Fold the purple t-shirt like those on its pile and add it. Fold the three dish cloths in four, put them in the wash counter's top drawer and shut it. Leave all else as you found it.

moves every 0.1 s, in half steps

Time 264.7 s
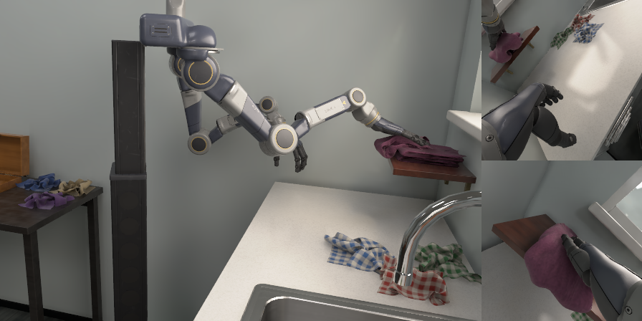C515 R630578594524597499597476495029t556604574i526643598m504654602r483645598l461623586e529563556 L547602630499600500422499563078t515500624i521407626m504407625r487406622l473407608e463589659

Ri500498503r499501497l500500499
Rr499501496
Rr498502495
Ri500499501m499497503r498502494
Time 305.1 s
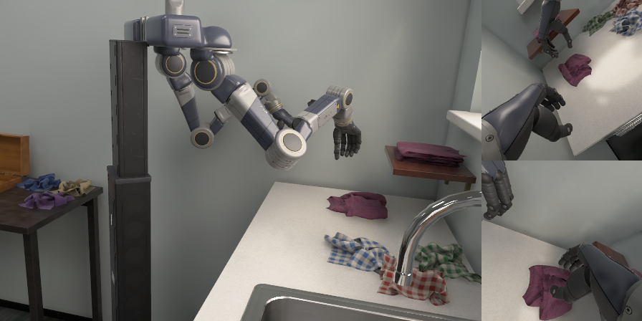C515 R590584609500600500555500583046t515517625i521578625m504578625r488578622l472580609e532564532 L547586646500600500405500532039t515480625i521426625m504426625r487425622l472424609e464583664

R494498552500492500500 L484500541500492500500 B497496479
R495498554500490500500 L484498544500492500500 B497496478
R496498555501490497500e524482531 L484498544500490500500 B496496478
R495498558501492497500e524482531 L484498544500490500500 B496496478
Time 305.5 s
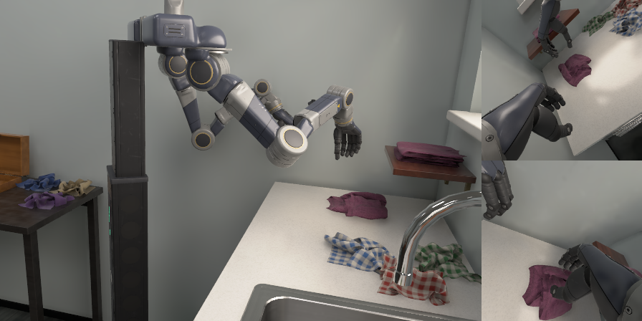C515 R590584609500600500555500583046t515517625i521578625m504578625r488578622l472580609e532561530 L547586646500600500405500532039t515480625i521426625m504426625r487425622l472424609e465584661

R493498559500492500500 L483498546502492499500 B496496477
R493498559500490500500 L482500545502492499500 B496496477
R495498558500490500500 L484500544500490500500 B496496477
R494498556502492499500 L485498543500490500500 B497496478
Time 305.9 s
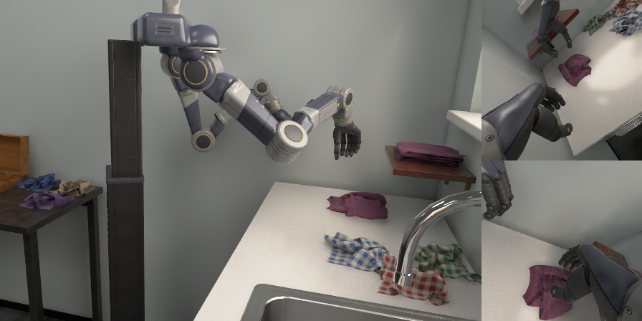C515 R590583609500600500555501583046t515517625i521578625m504578625r488578622l472580609e532558529 L547586646500600500405500532039t515480625i521426625m504426625r487425622l472424609e465585657

R495500554502492499500 L487498542500492500500 B497496479
R496500551500492500500 L486500540500492500500 B497496480
R496498546500494500500 L486500536500494500500 B497496481
R494498543500494500500 L486498531500494500500 B497497483
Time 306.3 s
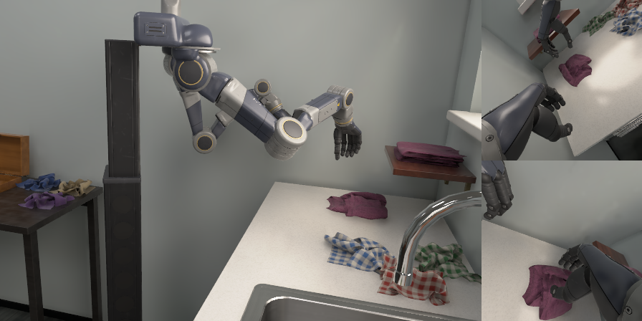C515 R590584609499600500556500583046t515517625i521578625m504578625r488578622l472580609e531555528 L548586646500600500405500532039t515480625i521426625m504426625r487425622l472424609e467586654

R494498538499494498500 L487498529500494500500 B497498485
R495498531501494497500 L490500525500494500500 B498498487
R497498526 L492500520500496500500 B498498489
R498498519500498500500e508488512 L495498516 B499498492
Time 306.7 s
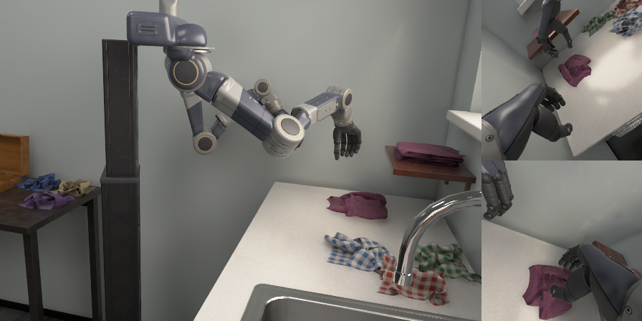C515 R590583609500600500556500583046t515517625i521578625m504578625r488578622l472580609e529554528 L547586646500600500405500532039t515480625i521426625m504426625r487425622l472424609e467586652

R497500512500498500500 L495498512500498500500 B499499495
R497500508 B500499497
hold
hold
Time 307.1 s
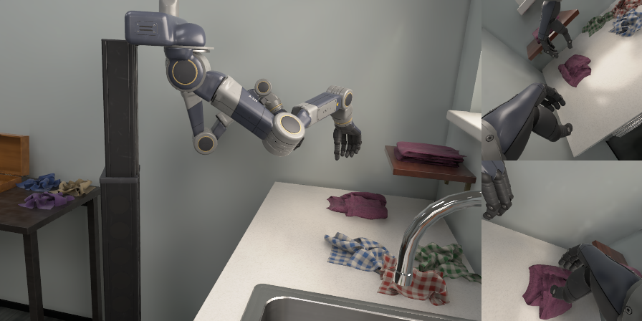C515 R590584609500600500556500583046t515517625i521578625m504578625r488578622l472580609e529553528 L547586646500600500405500532039t515480625i521426625m504426625r487425622l472424609e467586651

hold
R497502499 L497502499
R497514499e501514502 L497514499e503514501
R497532499e502532504 L497532499e503532501
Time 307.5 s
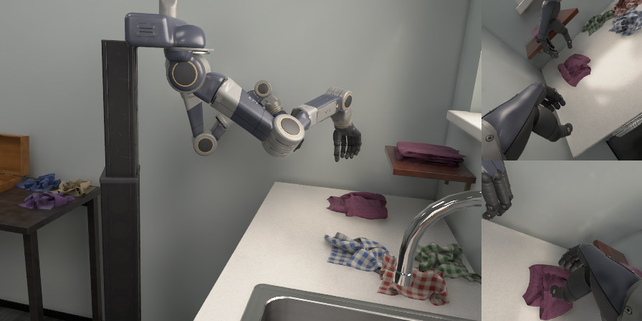C515 R590586609500600500556500583046t515517625i521578625m504578625r488578622l472580609e529554528 L547589646500600500405500532039t515480625i521426625m504426625r487425622l472424609e467588651

R497544499e501542502 L497544499e500542500
R497550499e499544503 L500550500e495544498
R497546499e499542503 L498548501e497542499
R497542499e502540504 L497542499e500540500
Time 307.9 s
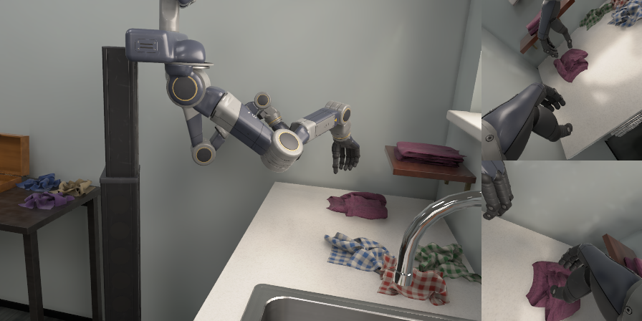C515 R590597609500600500556500583046t515517625i521578625m504578625r488578622l472580609e529564528 L547600646500600500405500532039t515480625i521426625m504426625r487425622l472424609e466597651

R497536499e502538504 L497536499e503538501
R497530499e504536503 L497530499e508536503
R497518499e505526502 L497516499e513530505
hold
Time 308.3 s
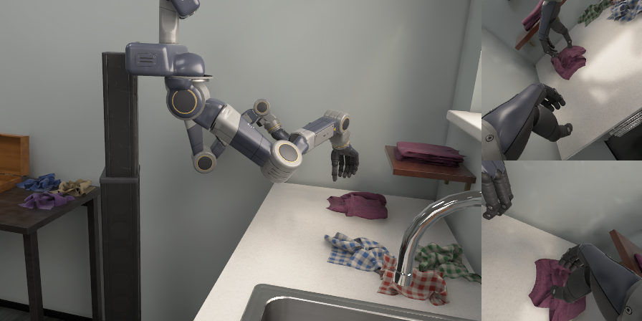C515 R590603609500600500556500583046t515517625i521578625m504578625r488578622l472580609e529571528 L547605646500600500405500532039t515480625i521426625m504426625r487425622l472424609e467605651

hold
hold
hold
hold
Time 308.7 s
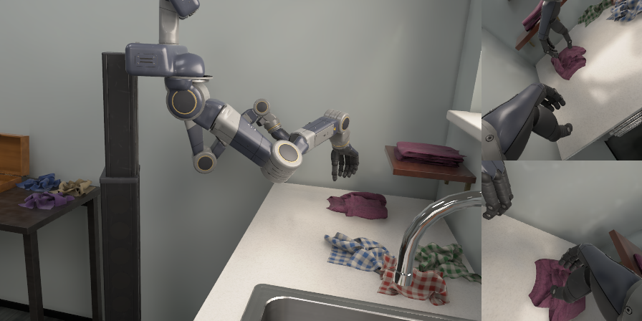C515 R590602609500600500556500583046t515517625i521578625m504578625r488578622l472580609e529571528 L547605646500600500405500532039t515480625i521426625m504426625r487425622l472424609e467605651

R498506501499496498500
R499514503498490496500
R500528504498482496500
R500538504497476495500
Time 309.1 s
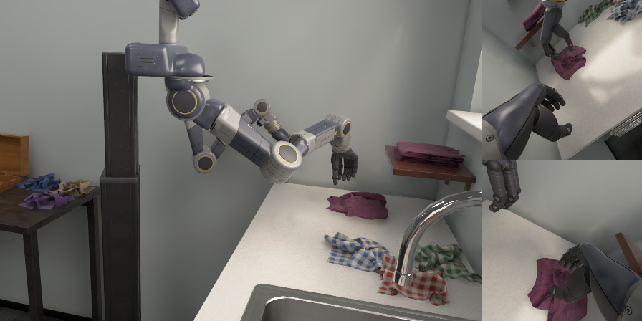C515 R590607609502600499548500588046t515517625i521578625m504578625r488578622l472580609e529572529 L547605646500600500405500532039t515480625i521426625m504426625r487425622l472424609e467605651

R500542504496472493500
R497544504496472493500
R498544501497476495500
R498546501497482495500
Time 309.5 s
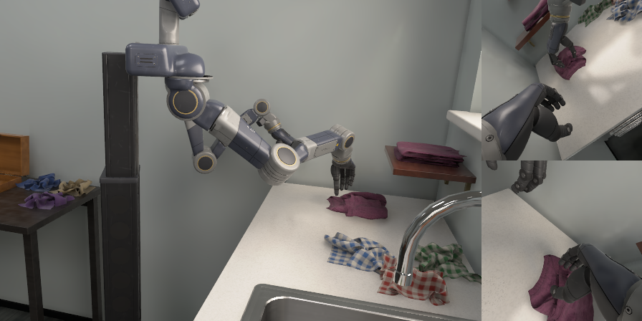C515 R591617610507600497530500595046t515517625i521578625m504578625r488578622l472580609e528574531 L547605646500600500405500532039t515480625i521426625m504426625r487425622l472424609e467605651

R497548499
R497546499
R497536499
R497524499
